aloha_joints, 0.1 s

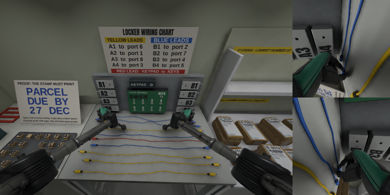R joints 44 20 -61 58 -17 -74 41, 597 -299 14, -2 -77 -64, 100 -7 6, 1, tips 14 36 124, 16 60 126, 7 43 71, -10 40 63, -21 39 57. L joints 44 22 -60 57 -18 -66 37, 617 313 13, 6 77 -63, -100 4 -5, 1, tips 14 -35 125, 16 -59 126, 6 -44 71, -10 -40 63, -21 -39 57. Torso joints 321. Base. Head 0 36. Camera 111 0 609, 78 0 -63, 0 -100 0
[0.775, 0.382, -1.042, 0.990, -0.314, -1.149, 0.643, 0.01, 0.014, -0.035, 0.125, 0.016, -0.059, 0.126, 0.006, -0.044, 0.071, -0.010, -0.040, 0.063, -0.021, -0.039, 0.057, 0.776, 0.354, -1.068, 1.012, -0.299, -1.290, 0.713, 0.01, 0.014, 0.036, 0.124, 0.016, 0.060, 0.126, 0.007, 0.043, 0.071, -0.010, 0.040, 0.063, -0.021, 0.039, 0.057, 0.321, 0.000, 0.000, 0.000, 0.000, 0.627]

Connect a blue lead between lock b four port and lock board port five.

[0.742, 0.460, -1.035, 1.147, -0.294, -1.183, 0.599, 0.00, 0.015, -0.040, 0.124, 0.017, -0.055, 0.125, 0.006, -0.044, 0.069, -0.010, -0.040, 0.062, -0.021, -0.040, 0.056, 0.745, 0.429, -1.069, 1.155, -0.289, -1.303, 0.676, 0.00, 0.016, 0.041, 0.123, 0.017, 0.055, 0.124, 0.006, 0.043, 0.069, -0.010, 0.040, 0.062, -0.021, 0.039, 0.056, 0.321, 0.000, 0.000, 0.000, 0.002, 0.627]
